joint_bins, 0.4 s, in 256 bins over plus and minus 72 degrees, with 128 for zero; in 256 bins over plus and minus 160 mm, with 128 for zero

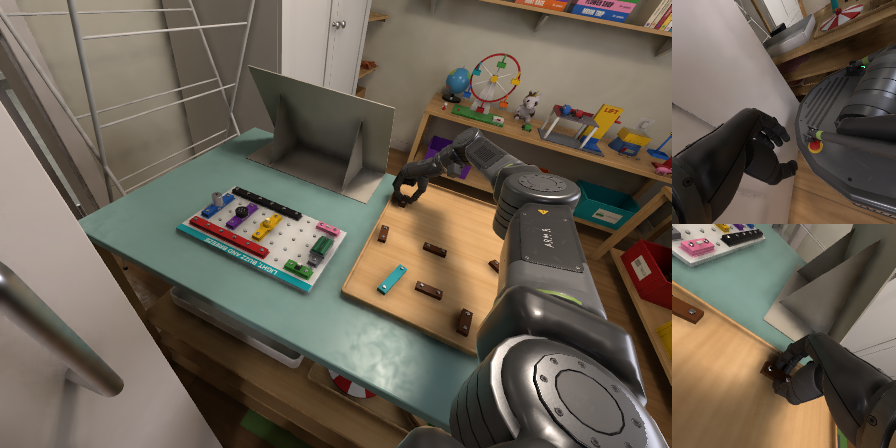R joints 97 77 -101 31 140 -69 -76, 438 -725 780, 0 0 -100, 94 33 1, 15, tips 15 31 124, 23 61 125, 6 61 125, -9 40 64, -21 39 57. L joints -55 23 2 96 128 -27 -128, 23 255 439, 5 -16 -99, -84 53 -13, 31, tips 15 -23 124, 21 -70 126, 4 -70 125, -12 -71 122, -28 -73 109. Torso joints 160. Base. Head -45 34. Camera 152 -65 1245, 47 -58 -66, -69 -71 14

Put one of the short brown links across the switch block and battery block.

131 129 128 130 125 128 130 1 128 129 128 127 127 128 128 127 128 128 128 124 128 129 125 128 128 128 128 128 128 128 82 128 128 128 128 128 128 128 128 128 128 128 128 128 128 128 128 128 128 128 128 128
